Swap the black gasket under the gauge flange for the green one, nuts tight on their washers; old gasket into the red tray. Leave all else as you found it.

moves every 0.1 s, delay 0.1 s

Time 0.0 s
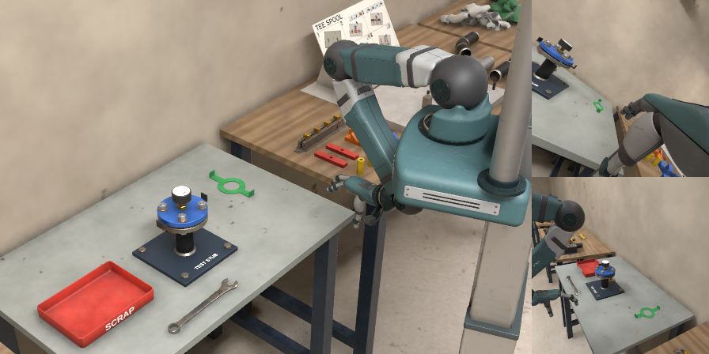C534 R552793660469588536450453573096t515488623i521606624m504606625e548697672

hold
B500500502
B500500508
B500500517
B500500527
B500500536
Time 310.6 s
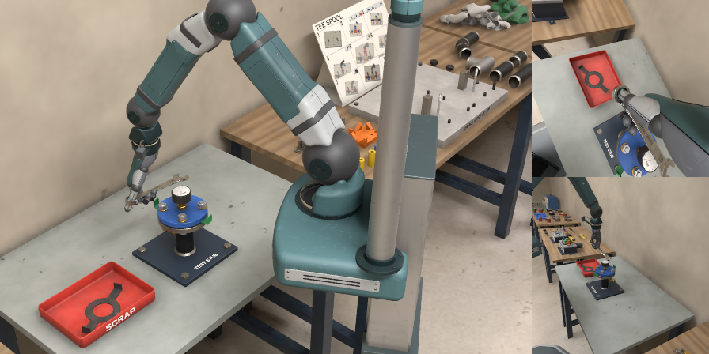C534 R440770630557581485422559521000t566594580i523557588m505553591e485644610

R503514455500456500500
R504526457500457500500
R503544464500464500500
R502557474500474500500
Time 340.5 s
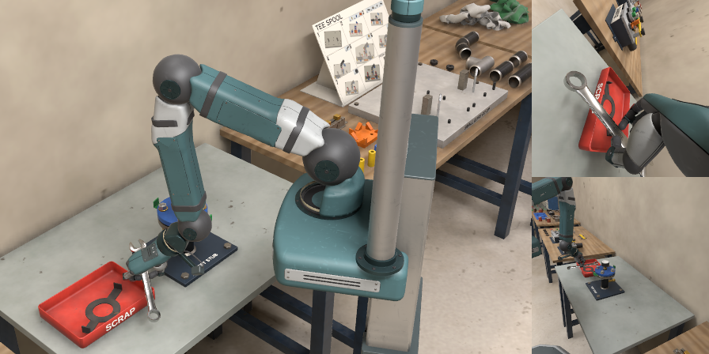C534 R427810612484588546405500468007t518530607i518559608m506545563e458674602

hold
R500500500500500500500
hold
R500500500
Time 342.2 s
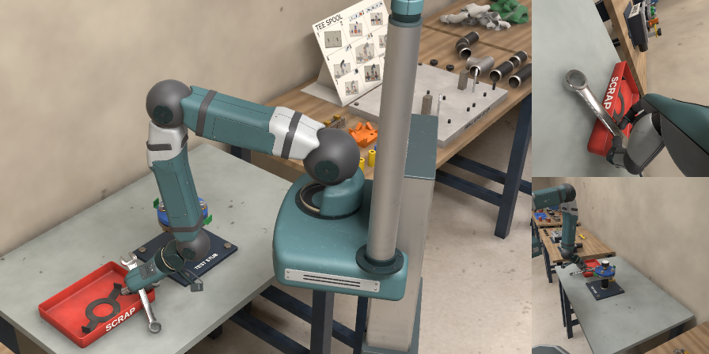C534 R425823613479584551408500462007t517530607i518560608m506545563e453688603

hold
hold
Rt500501499i500496498
Ri500499499
Rt500499500i500501500
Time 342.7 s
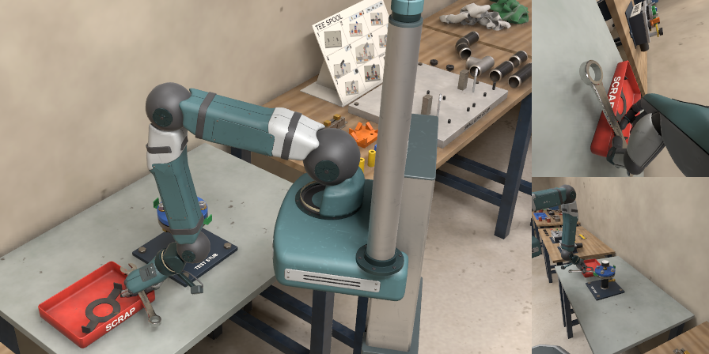C534 R425824613479584551408500462007t517530607i518560609m506545563e453690603

Rt500496501i500503500
Rt500494501i500505500
Rt500491501i499511499m500499505
Rt500497499i499508499m500500506
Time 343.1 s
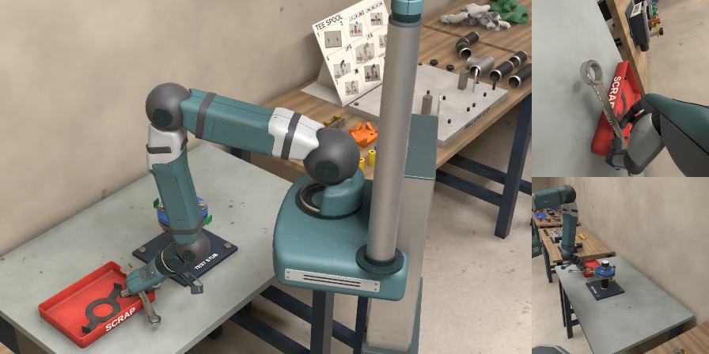C534 R425824613479584551408500462011t517527607i518563608m506545563e453690603

Rm500500507
R500498500m500500506
R500490500501499499500m500499505
R500481499501498497500
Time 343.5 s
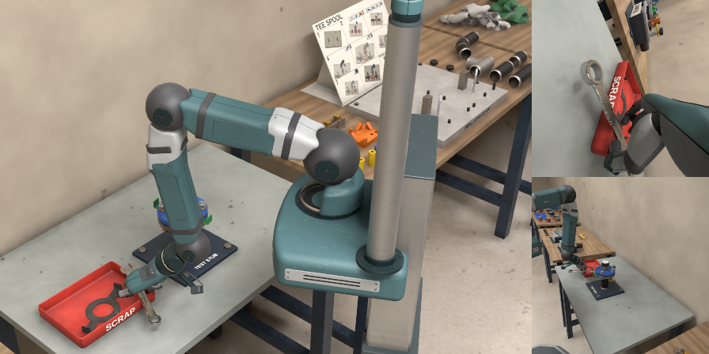C534 R425824614479584551408500462018t517524606i517570608m506544570e453690603

R501480496503493488500m500500502
R502483493505487479500
R502486491507481473500
R502489490506478470500
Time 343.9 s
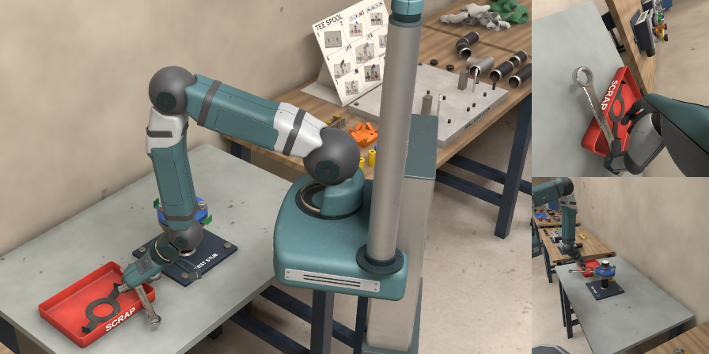C534 R426817612487584553413516453018t517524606i517570607m506543574e456678601

R502490490505477469500
R503490490503477470500
R503490490501477472500
R502491491500479474500
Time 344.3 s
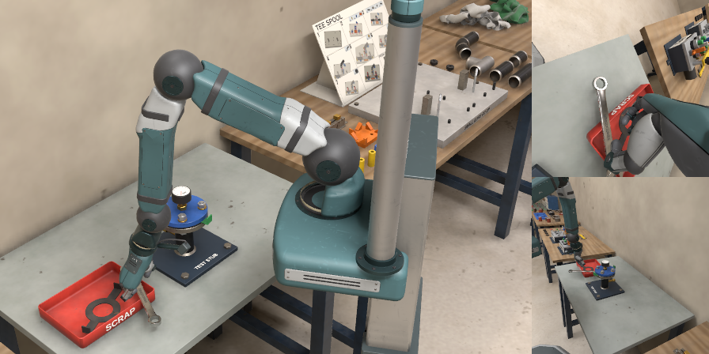C534 R427812609503582557445550433018t517524606i517571607m506544574e459669596

R501493493499483480500
R501496495499488486500
R501498498499494492500
hold
